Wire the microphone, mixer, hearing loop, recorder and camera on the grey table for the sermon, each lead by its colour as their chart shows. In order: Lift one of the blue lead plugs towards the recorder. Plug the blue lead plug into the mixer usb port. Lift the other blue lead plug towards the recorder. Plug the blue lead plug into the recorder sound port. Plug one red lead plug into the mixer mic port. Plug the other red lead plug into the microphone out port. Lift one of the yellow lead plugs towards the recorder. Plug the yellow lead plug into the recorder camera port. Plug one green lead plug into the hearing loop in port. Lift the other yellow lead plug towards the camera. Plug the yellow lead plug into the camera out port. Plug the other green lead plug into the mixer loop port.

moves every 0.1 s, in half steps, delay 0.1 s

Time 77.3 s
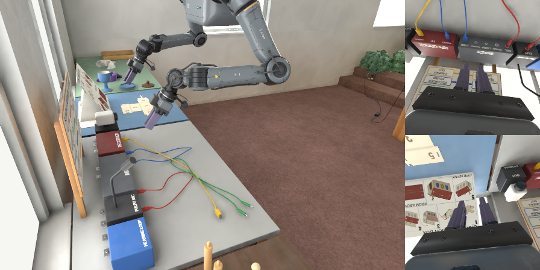C529 R396617601449582474546501411033e494566668 L448618471445582484529501404019e568566485

B500537502
B500523501
hold
hold
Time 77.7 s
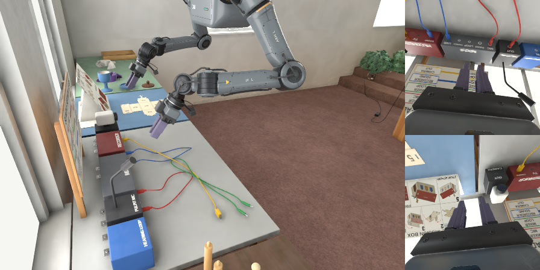C529 R403617581449582474546500411033e499566654 L457617452446582483530500405019e575566471

hold
hold
hold
hold
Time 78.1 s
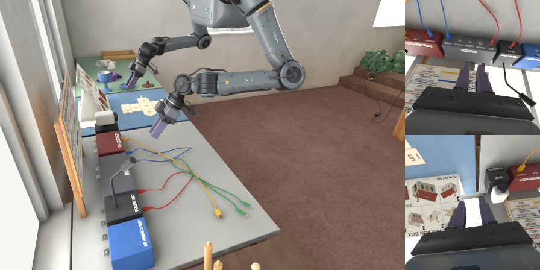C529 R403617583449582474546500411033e499566654 L456618454446582483530500405019e575566471

hold
hold
L511504495500492500507
L521510489500482500500
